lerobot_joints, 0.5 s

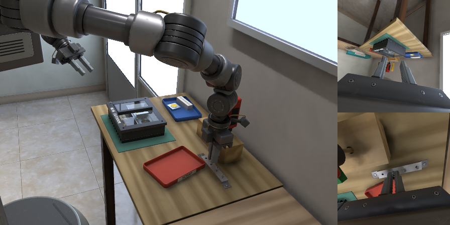R joints 85 63 -122 74 -54 7 -54, 461 -591 37, 0 0 -100, -36 -93 0, 8. L joints 57 43 -92 130 -21 -27 65, 381 27 149, 21 -79 -57, 97 26 0, 36. Torso joints 786. Base. Camera -219 -1026 658, 63 59 -50, 71 -70 6
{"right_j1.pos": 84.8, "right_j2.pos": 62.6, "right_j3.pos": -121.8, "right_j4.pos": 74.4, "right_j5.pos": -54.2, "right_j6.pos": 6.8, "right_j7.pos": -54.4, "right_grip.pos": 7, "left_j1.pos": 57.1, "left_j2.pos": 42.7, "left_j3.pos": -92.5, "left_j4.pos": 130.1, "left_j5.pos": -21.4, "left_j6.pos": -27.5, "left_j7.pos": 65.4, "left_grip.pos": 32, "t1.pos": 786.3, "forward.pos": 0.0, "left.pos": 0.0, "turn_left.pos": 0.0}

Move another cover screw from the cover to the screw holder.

{"right_j1.pos": 83.5, "right_j2.pos": 62.0, "right_j3.pos": -121.7, "right_j4.pos": 73.4, "right_j5.pos": -53.1, "right_j6.pos": 7.1, "right_j7.pos": -54.5, "right_grip.pos": 6, "left_j1.pos": 57.2, "left_j2.pos": 42.7, "left_j3.pos": -92.5, "left_j4.pos": 130.0, "left_j5.pos": -21.4, "left_j6.pos": -27.4, "left_j7.pos": 65.4, "left_grip.pos": 32, "t1.pos": 786.2, "forward.pos": 0.2, "left.pos": 0.0, "turn_left.pos": 0.0}
